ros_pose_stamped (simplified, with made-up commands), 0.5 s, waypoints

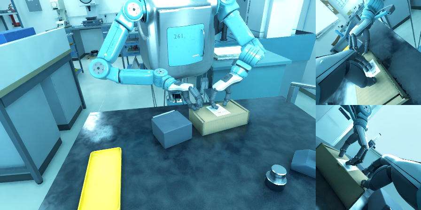R 419 -95 81, 60 23 -77, 72 26 64, 17, tips 16 32 124, 21 63 125, 4 64 126. L 433 9 73, 0 -1 -100, 4 100 -1, 29, tips 15 -25 124, 21 -69 125, 5 -68 125. Base. Camera 1023 -439 477, -84 25 -48, 32 94 -8
right_pose: {position: {x: 0.4189, y: -0.0954, z: 0.0810}, orientation: {x: 0.538, y: 0.770, z: 0.282, w: 0.194}}
right_gripper: {position: 0.0171}
right_thumb: {thumb_x: 0.0156, thumb_y: 0.0318, thumb_z: 0.1242}
right_index: {index_x: 0.0214, index_y: 0.0634, index_z: 0.1255}
right_middle: {middle_x: 0.0036, middle_y: 0.0644, middle_z: 0.1257}
left_pose: {position: {x: 0.4330, y: 0.0092, z: 0.0734}, orientation: {x: 0.018, y: 1.000, z: -0.003, w: 0.001}}
left_gripper: {position: 0.0285}
left_thumb: {thumb_x: 0.0151, thumb_y: -0.0249, thumb_z: 0.1242}
left_index: {index_x: 0.0209, index_y: -0.0686, index_z: 0.1252}
left_middle: {middle_x: 0.0045, middle_y: -0.0682, middle_z: 0.1247}
base: {forward: 0.0000, left: 0.0000, turn_left: 0.000}

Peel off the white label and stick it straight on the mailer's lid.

right_pose: {position: {x: 0.4208, y: -0.0960, z: 0.0750}, orientation: {x: 0.541, y: 0.769, z: 0.281, w: 0.193}}
right_gripper: {position: 0.0299}
right_thumb: {thumb_x: 0.0125, thumb_y: 0.0185, thumb_z: 0.1253}
right_index: {index_x: 0.0213, index_y: 0.0636, index_z: 0.1255}
right_middle: {middle_x: 0.0037, middle_y: 0.0646, middle_z: 0.1258}
left_pose: {position: {x: 0.4862, y: 0.0100, z: 0.0714}, orientation: {x: 0.017, y: 1.000, z: -0.004, w: 0.005}}
left_gripper: {position: 0.0294}
left_thumb: {thumb_x: 0.0146, thumb_y: -0.0242, thumb_z: 0.1243}
left_index: {index_x: 0.0209, index_y: -0.0687, index_z: 0.1252}
left_middle: {middle_x: 0.0039, middle_y: -0.0698, middle_z: 0.1256}
base: {forward: 0.0002, left: 0.0000, turn_left: 0.001}
